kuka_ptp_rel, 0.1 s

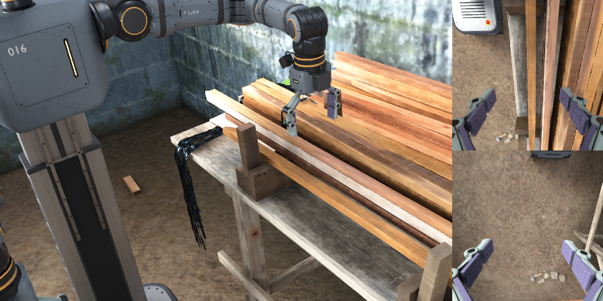R joints 55 0 59 0 -115 0, 641 -216 265, 0 0 -100, 0 100 0, 106. L joints 3 82 104 83 -96 13, 420 466 282, -2 0 -100, 0 100 0, 100. Torso joints 760. Camera 1232 -156 836, -78 38 -50, 51 85 -14

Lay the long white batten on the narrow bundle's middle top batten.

L: PTP_REL {A1 -1.68, A2 -0.20, A3 -3.00, A4 -0.22, A5 0.77, A6 -3.03}
L: GRIP(60.3)
